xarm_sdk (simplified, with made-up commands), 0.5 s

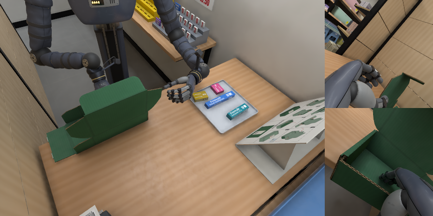R 419 -53 11, 9 2 -100, 96 27 9, 96, tips 16 -12 123, 21 105 124, 4 106 125, -12 107 122, -28 103 103. L 515 177 167, 3 -100 -5, -97 -2 -26, 29, tips 15 -25 124, 21 -69 125, 4 -69 125, -12 -70 121, -27 -71 110. Base. Camera 1011 -13 734, -58 20 -79, 28 96 4
right.set_servo_cartesian([419.4, -52.9, 11.2, 174.8, 0.1, 105.9])
right.set_gripper_position(850)
right.move_thumb(15.6, -11.8, 122.8)
right.move_index(21.1, 105.4, 124.3)
right.move_middle(3.7, 106.5, 125.2)
right.move_ring(-12.5, 106.6, 121.6)
right.move_little(-28.0, 103.4, 102.8)
left.set_servo_cartesian([514.8, 177.4, 167.1, -101.4, -74.7, -167.1])
left.set_gripper_position(254)
left.move_thumb(15.2, -25.1, 123.9)
left.move_index(20.7, -68.8, 125.0)
left.move_middle(4.1, -68.7, 125.2)
left.move_ring(-12.1, -69.5, 121.1)
left.move_little(-27.0, -71.3, 109.5)
base.move(0.0, 0.0, 0.0)

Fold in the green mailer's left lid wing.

right.set_servo_cartesian([416.9, -53.2, -3.0, 178.5, -0.3, 106.1])
right.move_thumb(15.7, -11.8, 122.8)
right.move_index(21.2, 105.4, 124.4)
right.move_middle(5.8, 100.4, 128.2)
right.move_ring(-12.5, 105.9, 121.6)
right.move_little(-28.3, 104.7, 101.9)
left.set_servo_cartesian([531.2, 134.9, 165.2, -103.9, -77.4, -164.9])
left.set_gripper_position(131)
left.move_thumb(15.3, -30.1, 123.9)
left.move_index(20.7, -61.0, 125.0)
left.move_middle(4.1, -58.7, 125.3)
left.move_ring(-12.1, -59.5, 121.8)
left.move_little(-27.6, -60.6, 109.6)
base.move(0.1, 0.0, 0.0)
